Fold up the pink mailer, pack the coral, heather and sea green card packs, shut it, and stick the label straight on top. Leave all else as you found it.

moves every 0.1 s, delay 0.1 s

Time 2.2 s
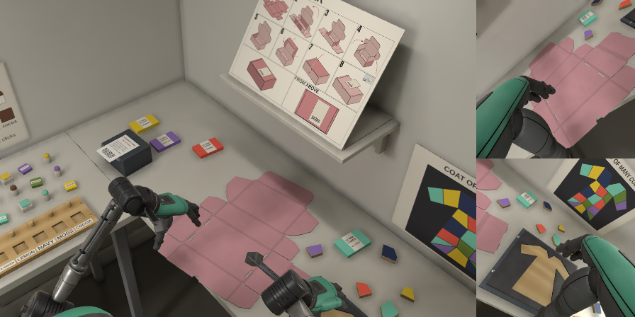C543 R542742389500600499577500564096t515488623i521606624m504606625r487607622l472604602e566714302 L468748446500600500423500436096t515512623i521394624m504394625r487393622l472396602e400756395

hold
L501499500
L505499499500502500500
L512499497501505499500
L520498496501509499500
L527497494501513498500
L534497491501516497500
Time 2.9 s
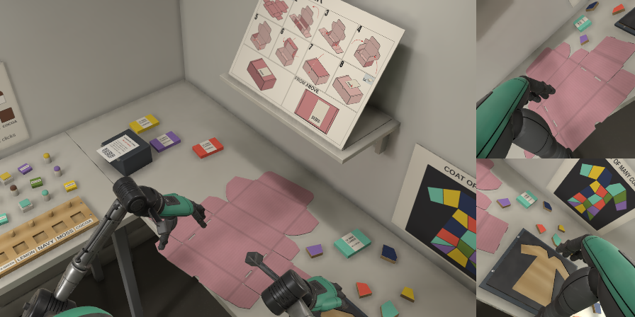C543 R542742389500600499577500564096t515488623i521606624m504606625r487607622l472604602e566714302 L473747445501600501419501442096t515512623i521394624m504394625r487393622l472396602e401755396

L540497488502518497500
L543497485502520497500e511488516
L545497483502522497500e510485517
L545498480502523496500e510484517
L544499479502523496500e511483517
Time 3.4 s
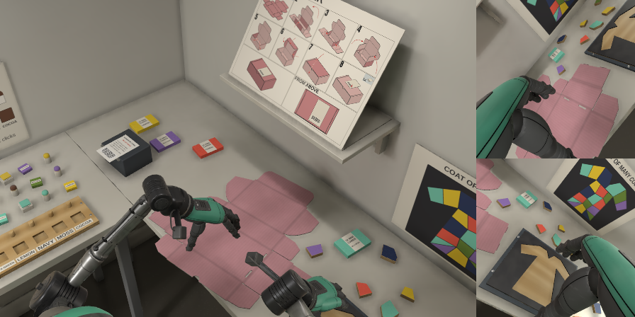C543 R542742389500600499577500564096t515488623i521606624m504606625r487607622l472604602e565714302 L492746439505600502405505471096t515512623i521394624m504394625r487393622l472396602e406750404

L541502478501522497500e511481516
L538504479500520497500e509479516
L533506481500519497500e507476515
L527509485500517497500e504477513
L522509490499514497500e502476511
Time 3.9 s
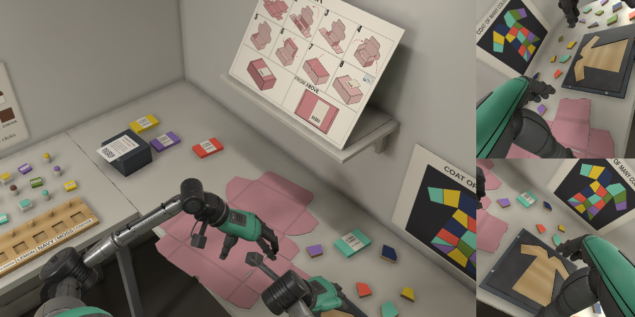C543 R542742389500600499577500564096t515488623i521606624m504606625r487607622l472604602e566715302 L512748428509600501401509508096t515512623i521394624m504394625r487393622l472396602e412739412

L516512495499510498500e500476509
L511513501499507498500e498476508
L507514506499505498500e496477506
L503514510498503498500e495479505
L500512514498500497500e494480503
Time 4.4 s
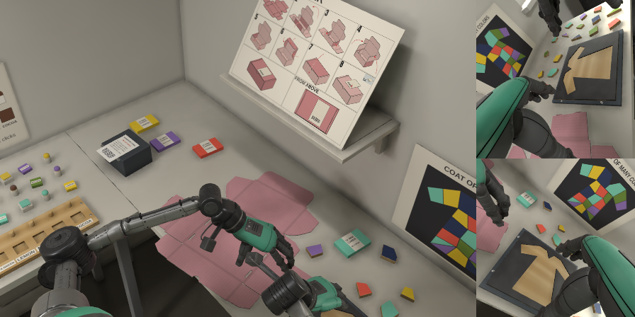C543 R542742389500600499577500564096t515488623i521606624m504606625r487607622l472604602e566715302 L520754427512599498404512525096t515512623i521394624m504394625r487393622l472396602e412728417

L496512516e492484501
L494510518500497498500e492486500
L493509518500496498500e493487500
L494508517500496498500e494489500
L494506514500497499500e494492499
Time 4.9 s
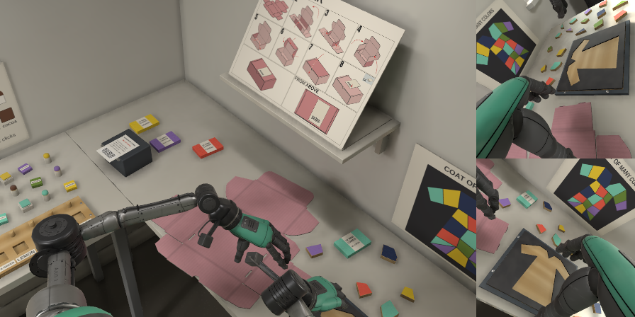C543 R542742389500600499577500564096t515488623i521606624m504606625r487607622l472604602e566714302 L518760435515599496404516522096t515512623i521394624m504394625r487393622l472396602e409719418

L494505511500497499500e495494499
L496502508
L498502504
hold
L500500500
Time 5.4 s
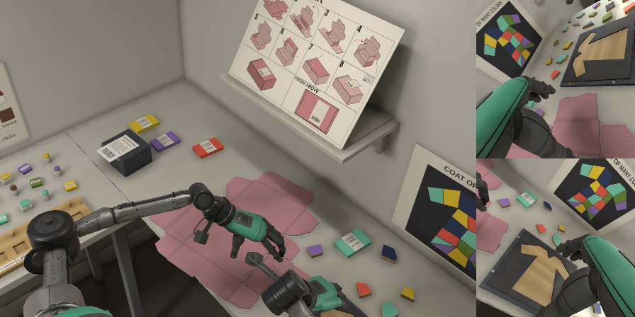C543 R542742389500600499577500564096t515488623i521606624m504606625r487607622l472604602e566714302 L516762440517598497403517518096t515512623i521394624m504394625r487393622l472396602e407717418

hold
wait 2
R498500500500500501500
R495503502501500504500
R491506505502500509500e501501499
R488509507503501513500e501500498
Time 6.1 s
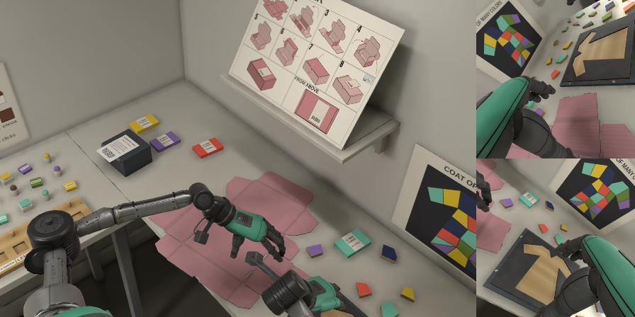C543 R540743390497600500576503564096t515488623i521606624m504606625r487607622l472604602e565715302 L516762440517599497403517518096t515512623i521394624m504394625r487393622l472396602e407717418

R484511508504502517500e501501497
R478512509504504521500e501503497
R474512511504505526500e501504498
R471509513505507530500e502504497
R469505514505510535500e502505495
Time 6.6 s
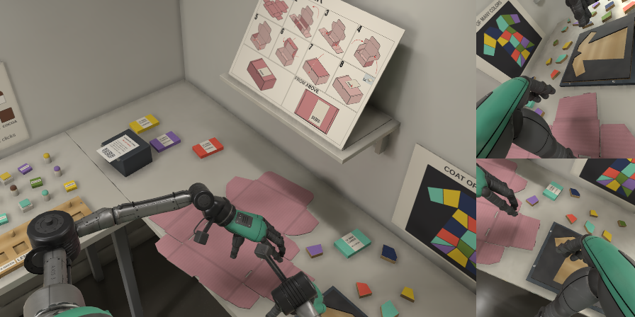C543 R529748395462592508575526561096t515488623i521606624m504606625r487607622l472604602e566716301 L516762440517599497403517518096t515512623i521394624m504394625r487393622l472396602e408717418

R468500515504513539500e502506495
R469494518503516544500e502506495
R473487521502520548500e502507494
R481479524501524552500e502507493
R492472527499528556500e502507493
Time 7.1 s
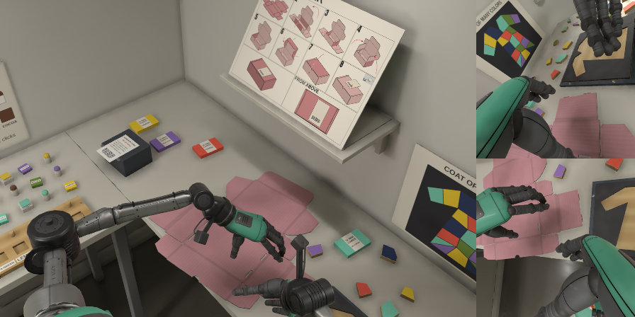C543 R512744405415544530553572545096t515488623i521606624m504606625r487607622l472604602e567719300 L516762440517598497403517518096t515512623i521394624m504394625r487393622l472396602e407717418

R507468530497531559500e503508493
R523467533495533562500e502509493
R537468534494534563500e501509494
R545472531495534563500e500509495
R546478526497532560500e499509497
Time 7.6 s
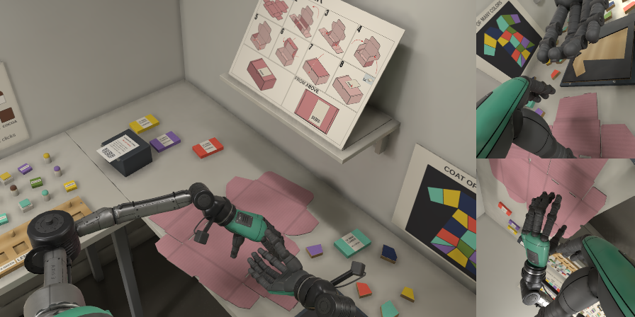C543 R521726423444465575479594528096t515488623i521606624m504606625r487607622l472604602e567722297 L516762440517599497403517518096t515512623i521394624m504394625r487393622l472396602e407717418

R543485521498530557500e498510500
R538494516497529553500
R535507511495529550500
R533518506493529548500
R531531500490529548500
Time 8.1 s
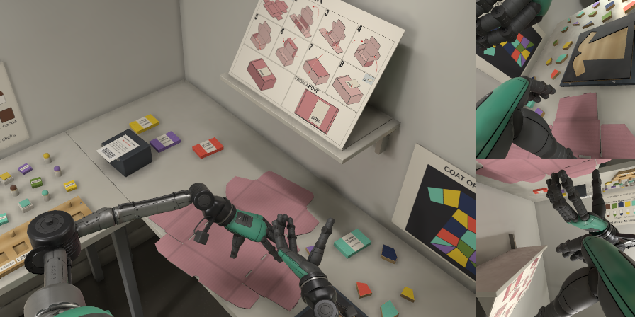C543 R547724433539461584427543553096t515488623i521606624m504606625r487607622l472604602e566727298 L516762440517599497403517518096t515512623i521394624m504394625r487393622l472396602e407717418

R527537495487527550500
R520533494486523550500
R511521496489517549500e498489508
R504508498492513548500e501481508
R499498500495511546500e502477507
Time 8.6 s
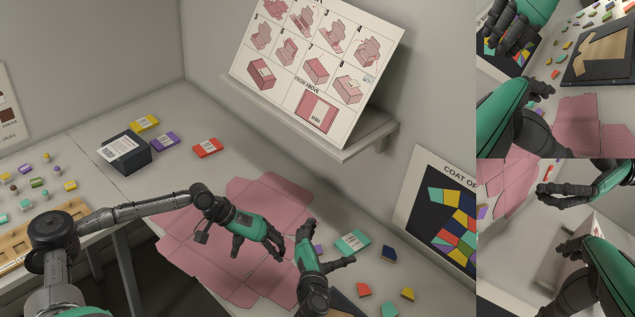C543 R557739430573523565433500575096t515488623i521606624m504606625r487607622l472604602e564727301 L516762440517599497403517518096t515512623i521394624m504394625r487393622l472396602e407717418

R495494500496511544500e501479506
R493493499496511542500e500480506
R492497497494513542500e499483505
R493506494491516541500e498488506
R494517491488520539500e496493507
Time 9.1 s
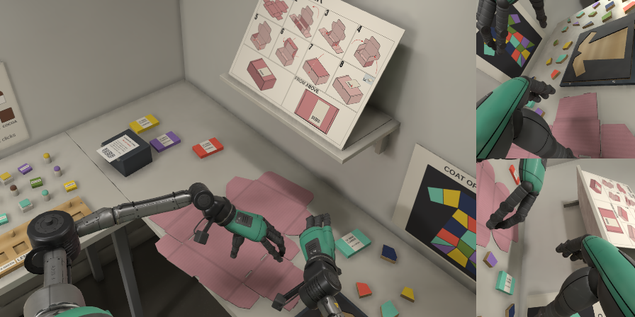C543 R553740429546575547466466588096t515488623i521606624m504606625r487607622l472604602e564717304 L516762440517599497403517518096t515512623i521394624m504394625r487393622l472396602e407717418

R496529487485523535500e494500509
R498534485484523529500e494503508
R497534484484521523500e494505507
R497529484486517517500
R498523486488514512500
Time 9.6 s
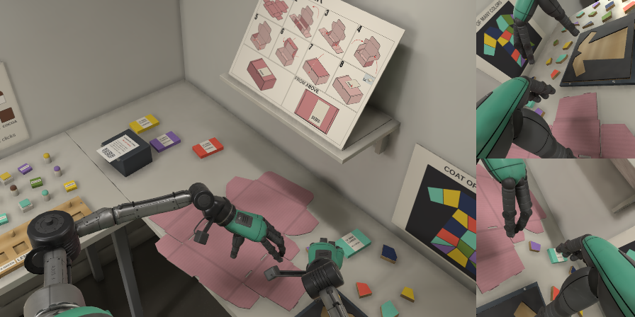C543 R550755420511599513517485597096t515488623i521606624m504606625r487607622l472604602e562716307 L516762440517599497403517518096t515512623i521394624m504394625r487393622l472396602e407717418

R498517489491511509500
R498512493493507506500
R499506496496504503500
hold
hold
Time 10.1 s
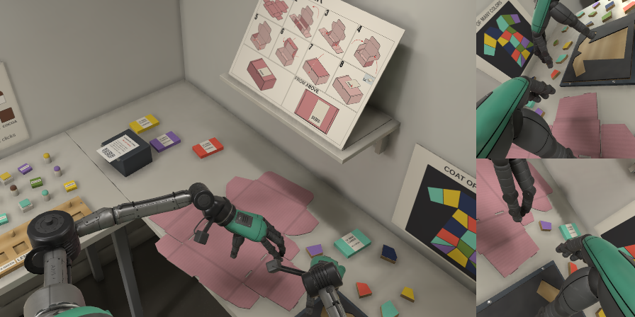C543 R549762416500600500532500595096t515488623i521606624m504606625r487607622l472604602e560719309 L516762440517599497403517518096t515512623i521394624m504394625r487393622l472396602e407717418

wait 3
B501505499
B503514497
B506525495
R498501503 B508534494
B510542493
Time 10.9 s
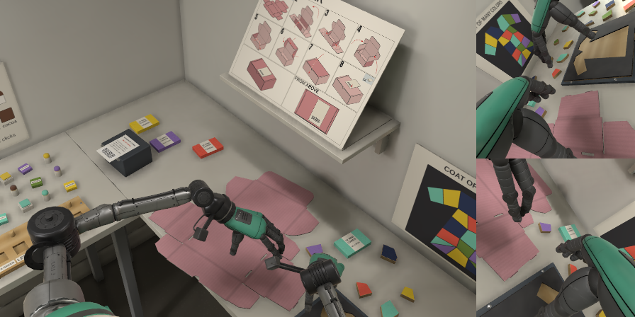C543 R548762420500600500533500595096t515488623i521606624m504606625r487607622l472604602e556719316 L515762445517599497403517519096t515512623i521394624m504394625r487393622l472396602e405717426

B512550491
B514557490
B515563488
B516567488
B517570487
